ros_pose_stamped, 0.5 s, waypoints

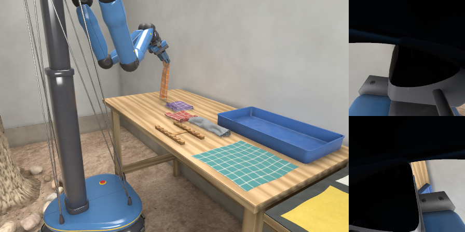R 537 47 282, 53 -9 -85, 83 -18 53, 5. L 555 143 285, 52 -13 -84, -83 17 -54, 5. Base. Camera -331 -1378 478, 52 79 -32, 84 -54 1
right_pose: {position: {x: 0.5365, y: 0.0468, z: 0.2823}, orientation: {x: 0.746, y: 0.605, z: 0.185, w: 0.207}}
right_gripper: {position: 0.0049}
left_pose: {position: {x: 0.5547, y: 0.1428, z: 0.2845}, orientation: {x: -0.603, y: 0.746, z: -0.225, w: 0.168}}
left_gripper: {position: 0.0049}
base: {forward: 0.0000, left: 0.0000, turn_left: 0.000}

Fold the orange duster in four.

right_pose: {position: {x: 0.5633, y: 0.0453, z: 0.2850}, orientation: {x: 0.716, y: 0.639, z: 0.195, w: 0.200}}
right_gripper: {position: 0.0000}
left_pose: {position: {x: 0.5724, y: 0.1448, z: 0.2883}, orientation: {x: -0.639, y: 0.716, z: -0.214, w: 0.181}}
left_gripper: {position: 0.0000}
base: {forward: 0.0000, left: -0.0001, turn_left: 0.000}
